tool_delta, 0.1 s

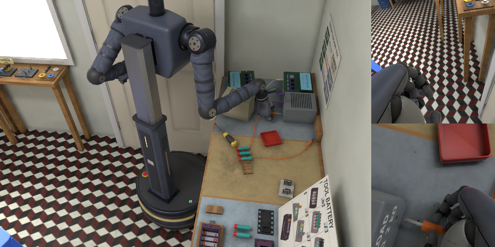R 390 1278 1404, 53 73 44, -21 62 -76, 2, tips 17 34 106, 18 57 108, 7 45 62, -10 43 56, -22 42 51. L -464 1227 1738, -8 91 41, 98 0 19, 11, tips 17 -28 106, 18 -66 108, 7 -43 74, -10 -40 66, -21 -39 60. Base. Camera 1311, -5 68 73, 100 7 0

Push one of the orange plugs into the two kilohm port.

R502500501500500500498t501507497i501494497m500500500r500500500l501500501 L500500500500500500501t500500500i500500500m500500500r500500500l500500500 B500500500
